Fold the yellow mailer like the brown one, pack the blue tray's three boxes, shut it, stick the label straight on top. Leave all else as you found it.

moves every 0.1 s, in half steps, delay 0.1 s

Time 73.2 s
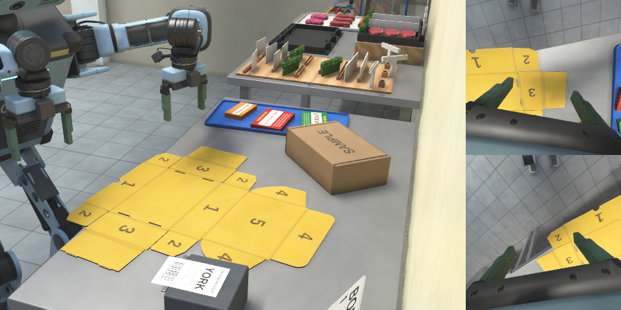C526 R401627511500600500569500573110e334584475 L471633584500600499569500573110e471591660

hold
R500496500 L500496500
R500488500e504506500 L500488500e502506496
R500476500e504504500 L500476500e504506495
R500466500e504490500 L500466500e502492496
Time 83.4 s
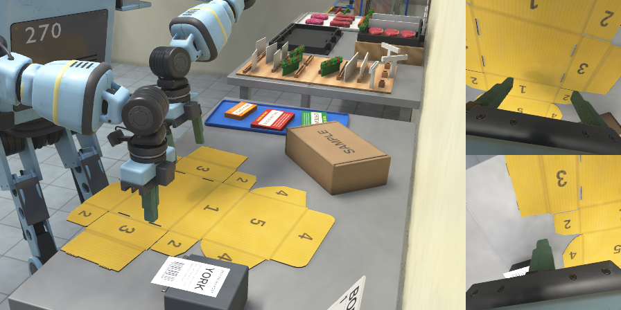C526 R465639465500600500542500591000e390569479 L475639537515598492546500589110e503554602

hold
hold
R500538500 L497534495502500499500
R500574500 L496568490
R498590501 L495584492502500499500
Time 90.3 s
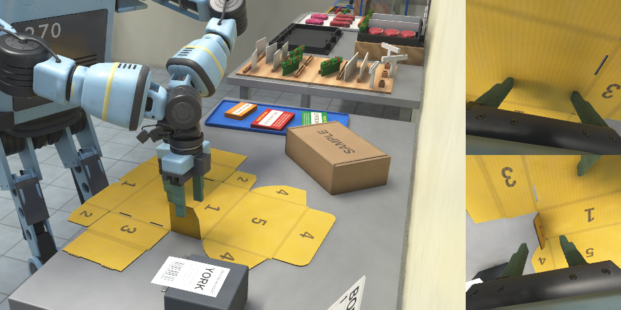C526 R481651488504600497545500589060e405578496 L475663534515598490546502589110e498570597

hold
hold
R502502499500500500460
R502504499500500500460
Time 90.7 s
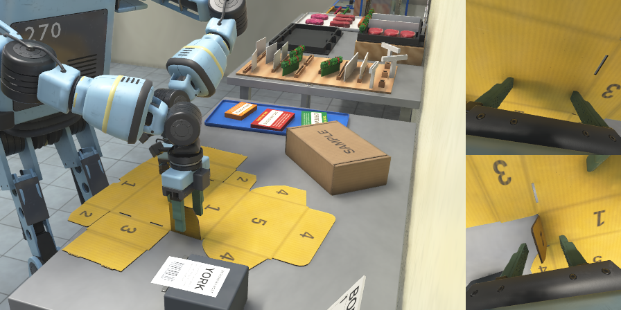C526 R481655487504600497545501589060e405579497 L475663534515598490546502589110e498570597

R502504499500500500460
R502502499500500500460
hold
hold
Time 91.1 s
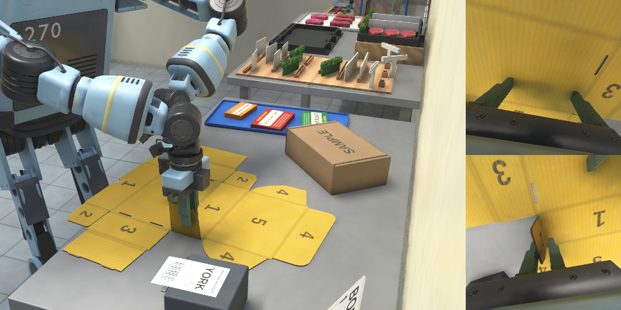C526 R481655488505600497545501589005e405579497 L475663534515598490546502589110e498570597

L500524500
hold
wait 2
R494494502496500493506 L498526501
R485486510494500487500 L498528501
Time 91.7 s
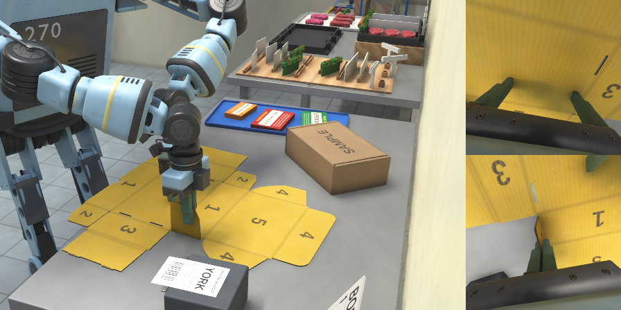C526 R481655488505600497545500589002e403579494 L475663534515598490546502589110e498570597

R475482513493500485500
R470484516494500487506
R468488520496498490500
R467492523 L501528502
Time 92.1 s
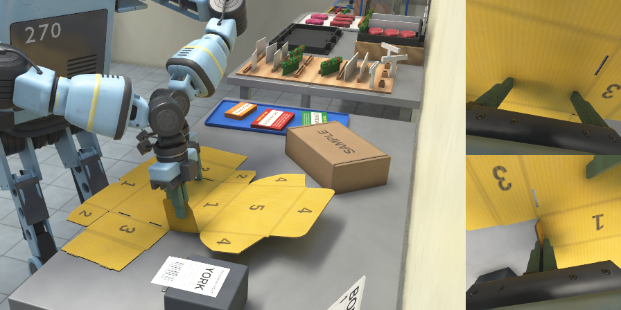C526 R476652490518598490546501589003e392577482 L475663534515598490546502589110e498570597

R467500523
R466506521503498501500
R465510522503496501506
R465516522501496502500
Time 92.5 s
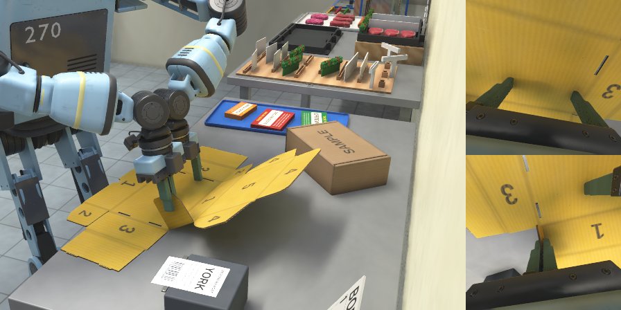C526 R469651493520597489546500589003e386576478 L475663534515598490546502589110e498570597

R467522523500498500500
R471526521498498497500
R472530520498496494500
R476534518498496494500
